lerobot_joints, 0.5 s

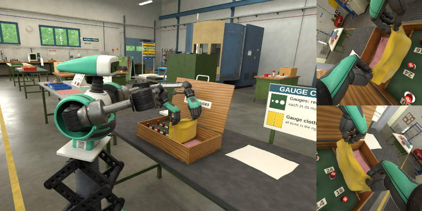R joints 114 -11 -94 80 -109 95 -76, 456 181 171, -1 1 -100, 97 -25 -1, 0, tips 17 46 122, 22 58 126, 4 54 125, -12 49 122, -27 52 109. L joints 109 60 -94 80 114 -69 -57, 584 301 172, 15 14 -98, -33 94 9, 0, tips 16 -46 122, 18 -58 126, 3 -53 125, -13 -48 121, -27 -50 110. Torso joints 228. Base. Camera 467 -982 573, -9 96 -25, 99 10 3
{"right_j1.pos": 114.4, "right_j2.pos": -11.1, "right_j3.pos": -94.0, "right_j4.pos": 79.7, "right_j5.pos": -108.6, "right_j6.pos": 95.0, "right_j7.pos": -75.8, "right_grip.pos": 0, "right_thumb_x.pos": 16.7, "right_thumb_y.pos": 45.7, "right_thumb_z.pos": 121.6, "right_index_x.pos": 21.7, "right_index_y.pos": 58.0, "right_index_z.pos": 125.8, "right_middle_x.pos": 4.4, "right_middle_y.pos": 53.6, "right_middle_z.pos": 124.9, "right_ring_x.pos": -12.4, "right_ring_y.pos": 49.3, "right_ring_z.pos": 121.6, "right_little_x.pos": -27.2, "right_little_y.pos": 51.5, "right_little_z.pos": 108.9, "left_j1.pos": 109.3, "left_j2.pos": 60.3, "left_j3.pos": -93.8, "left_j4.pos": 80.3, "left_j5.pos": 114.1, "left_j6.pos": -69.5, "left_j7.pos": -57.1, "left_grip.pos": 0, "left_thumb_x.pos": 16.0, "left_thumb_y.pos": -46.1, "left_thumb_z.pos": 121.9, "left_index_x.pos": 17.5, "left_index_y.pos": -58.2, "left_index_z.pos": 126.5, "left_middle_x.pos": 3.5, "left_middle_y.pos": -53.3, "left_middle_z.pos": 125.1, "left_ring_x.pos": -12.9, "left_ring_y.pos": -48.1, "left_ring_z.pos": 121.3, "left_little_x.pos": -27.3, "left_little_y.pos": -49.6, "left_little_z.pos": 109.5, "t1.pos": 227.9, "forward.pos": 0.0, "left.pos": 0.0, "turn_left.pos": 0.0}

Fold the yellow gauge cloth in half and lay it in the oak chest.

{"right_j1.pos": 108.7, "right_j2.pos": -8.6, "right_j3.pos": -94.7, "right_j4.pos": 81.9, "right_j5.pos": -114.4, "right_j6.pos": 94.4, "right_j7.pos": -75.5, "right_grip.pos": 0, "right_thumb_x.pos": 18.4, "right_thumb_y.pos": 64.0, "right_thumb_z.pos": 112.4, "right_index_x.pos": 20.2, "right_index_y.pos": 41.2, "right_index_z.pos": 119.0, "right_middle_x.pos": 4.3, "right_middle_y.pos": 47.4, "right_middle_z.pos": 121.6, "right_ring_x.pos": -12.4, "right_ring_y.pos": 49.2, "right_ring_z.pos": 121.7, "right_little_x.pos": -27.1, "right_little_y.pos": 51.5, "right_little_z.pos": 108.9, "left_j1.pos": 106.1, "left_j2.pos": 58.6, "left_j3.pos": -95.0, "left_j4.pos": 79.7, "left_j5.pos": 113.6, "left_j6.pos": -65.1, "left_j7.pos": -57.8, "left_grip.pos": 0, "left_thumb_x.pos": 19.0, "left_thumb_y.pos": -66.1, "left_thumb_z.pos": 112.0, "left_index_x.pos": 20.0, "left_index_y.pos": -38.9, "left_index_z.pos": 118.8, "left_middle_x.pos": 4.2, "left_middle_y.pos": -46.4, "left_middle_z.pos": 121.3, "left_ring_x.pos": -12.8, "left_ring_y.pos": -48.4, "left_ring_z.pos": 121.3, "left_little_x.pos": -27.1, "left_little_y.pos": -50.0, "left_little_z.pos": 109.5, "t1.pos": 228.1, "forward.pos": -0.1, "left.pos": 0.1, "turn_left.pos": 0.0}
